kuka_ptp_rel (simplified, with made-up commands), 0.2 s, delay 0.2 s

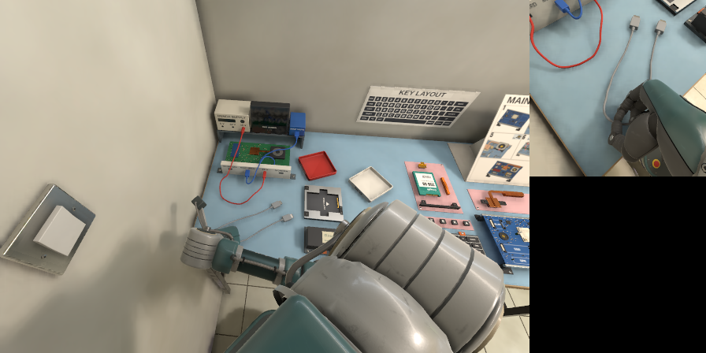R joints -4 13 -31 112 -16 -101 150, 397 -118 19, 50 20 -84, -30 -87 -39, 0, tips 18 38 107, 19 51 109, 6 45 63, -10 43 56, -22 42 51. Torso joints 809. Base. Head -42 55. Camera 105 -51 719, 42 -38 -82, -67 -74 0

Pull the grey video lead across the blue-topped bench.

GRIP(5.0)
SET_thumb({thumb_x 0.0, thumb_y -7.0, thumb_z 1.4})
SET_index({index_x -1.1, index_y 9.5, index_z 0.4})
SET_middle({middle_x 0.0, middle_y -0.1, middle_z 3.7})
SET_ring({ring_x 0.1, ring_y -1.4, ring_z 2.3})
SET_little({little_x -1.0, little_y -1.2, little_z 1.1})
